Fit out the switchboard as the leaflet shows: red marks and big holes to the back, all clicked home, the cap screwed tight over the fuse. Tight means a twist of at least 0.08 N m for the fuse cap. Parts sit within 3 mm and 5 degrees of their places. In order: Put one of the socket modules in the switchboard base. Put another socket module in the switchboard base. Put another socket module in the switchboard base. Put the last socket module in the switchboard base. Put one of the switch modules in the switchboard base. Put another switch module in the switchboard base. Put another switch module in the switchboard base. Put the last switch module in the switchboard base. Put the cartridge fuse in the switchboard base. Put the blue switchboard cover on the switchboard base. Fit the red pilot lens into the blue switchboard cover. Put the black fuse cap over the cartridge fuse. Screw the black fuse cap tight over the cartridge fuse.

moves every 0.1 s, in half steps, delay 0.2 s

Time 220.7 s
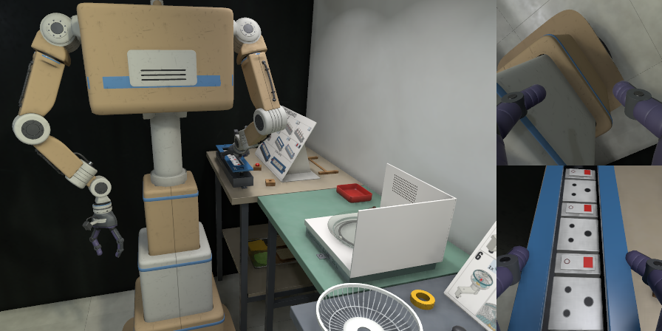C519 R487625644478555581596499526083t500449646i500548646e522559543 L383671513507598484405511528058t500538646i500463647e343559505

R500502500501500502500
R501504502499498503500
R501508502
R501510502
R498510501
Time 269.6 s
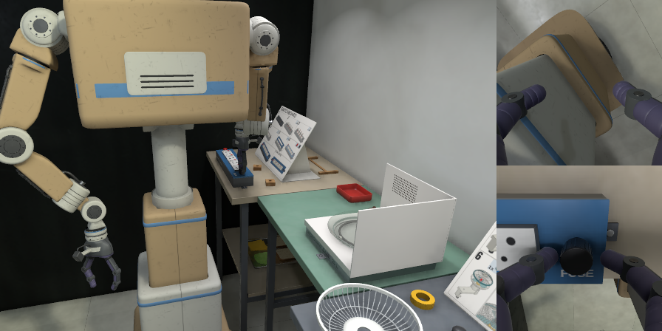C519 R497626605499600500530500404037t500473646i500526646e511561548 L395671471507598484405511528058t500538646i500463647e355559462

hold
Rt500505500i500496500
hold
Ri500496500
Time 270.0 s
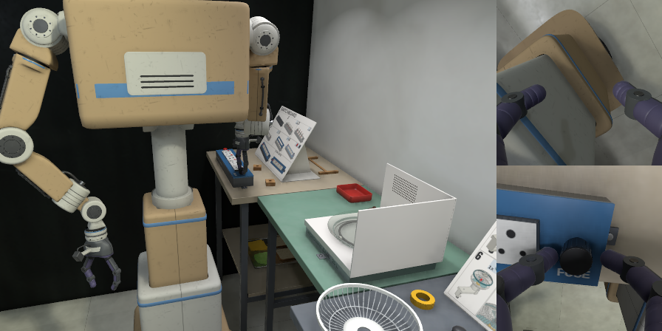C519 R498626605500600501534501406036t500473646i500526646e511562547 L395671470507598484405511528058t500538646i500463647e355559462

Rt500499500i500496500
Rt500499500i500496500
Ri500496500
Ri500496500
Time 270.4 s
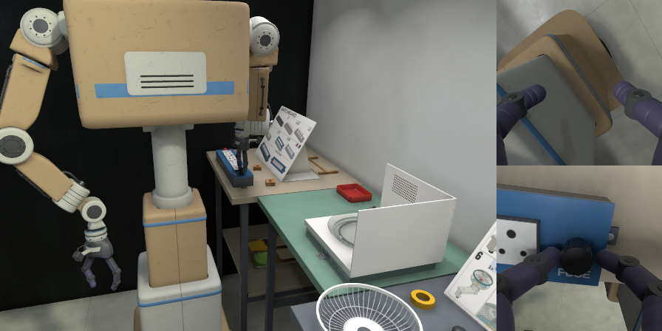C519 R498626605500600501534501406029t500476646i500521646e511562547 L395671470507598484405511528058t500538646i500463647e355559462

Ri500496500
Ri500496500
Ri500499500
Rt500504499i500495498
Rt500509498i500489496
R499496498500508500500t500512496i500484493
R499496498500546500500i500485494
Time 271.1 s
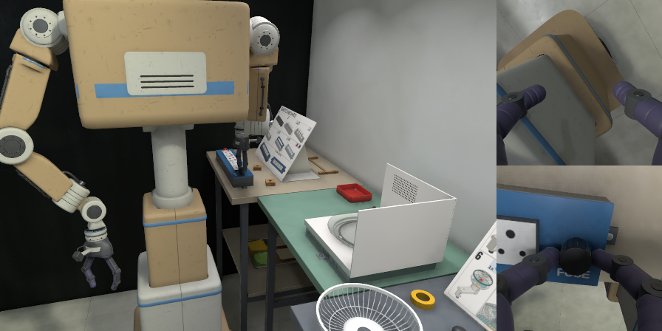C519 R498626605500600501534501406024t500476646i500517647e511562547 L395671470507598484405511528058t500538646i500463647e355559462

R501498497500588500500i500484494
R501496497500610500500t500510497
R501496497500612500500
R503496498500612500500
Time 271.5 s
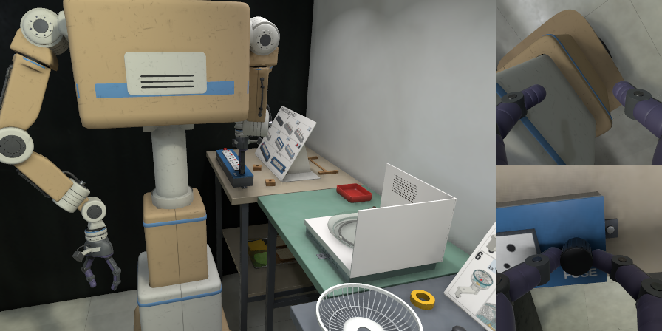C519 R497626605500600500502500400021t500479645i500516646e510562545 L395671471507598484405511528058t500538646i500463647e355559462

R503496498500614500500
R503496498500616500500
R504498495500616500500
R504498495500616500500
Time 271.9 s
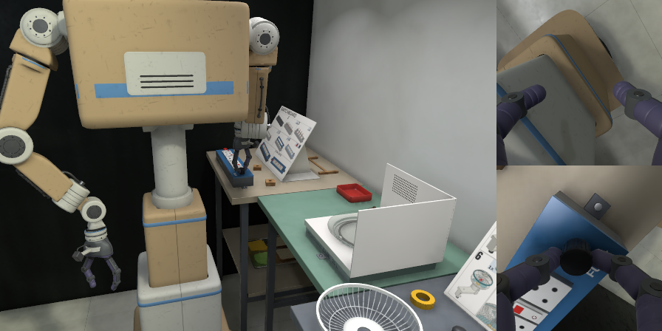C519 R497626605499600500428500430021t500478646i500516646e509563541 L395671470507598484405511528058t500538646i500463647e355559462

R504496495500614500500
R503496493500616500500
R503498493500614500500
R503498493499614498500
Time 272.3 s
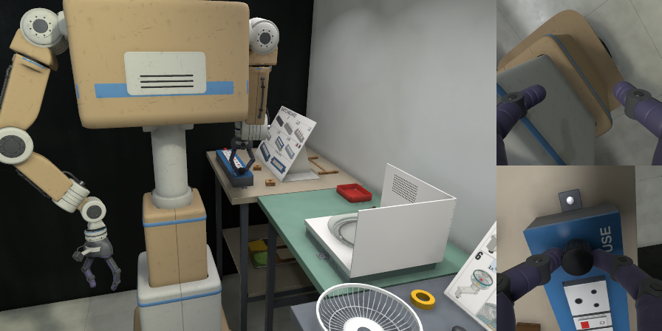C519 R497626605499600500400499507021t500479646i500517647e509564539 L395671470507598484405511528058t500538646i500463647e355559462

R503496493497612499500
R503498493498616501500
R501498495500616500500
R500496493500614500500
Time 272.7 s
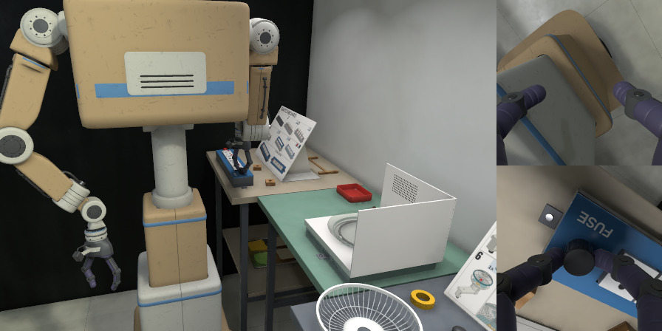C519 R497626605500600500438499578021t500481645i500518647e509564538 L395671470507598484405511528058t500538646i500463647e355559462

R500496493498614501500
R501498495498612501500t500506498
R501498495497614499500
R500496493497616499500
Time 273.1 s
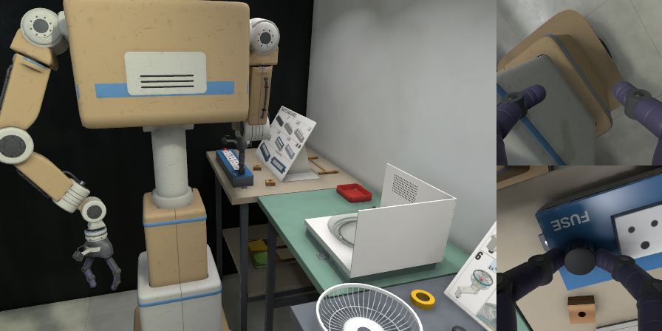C519 R497626605499600501516499599021t500481645i500519647e508564538 L395671470507598484405511528058t500538646i500463647e355559462

R499496494498614501500
R500496496498614501500e487492524
R499496494497614499500i500480492
R499496494499614498500
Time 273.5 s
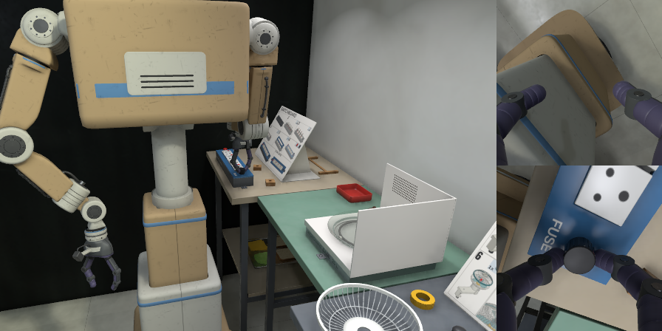C519 R498626605499600501584500554021t500481646i500518647e507563541 L395671471507598484405511528058t500538646i500463647e355559462

R499496494500606500500
R497496495498568501500e493496511
hold
R498496497t500509496
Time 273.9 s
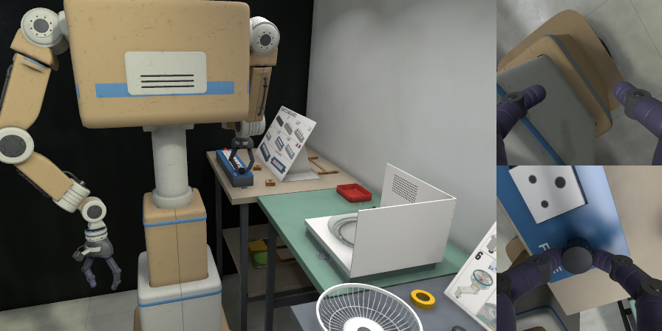C519 R498626605499600501597501475021t500479646i500516647e504562545 L395671471507598484405511528058t500538646i500463647e355559462

hold
R498496497500498500500t500507498i500487495
Rt500503500i500496499
Rt500499500i500501500
Rt500497500i500503500
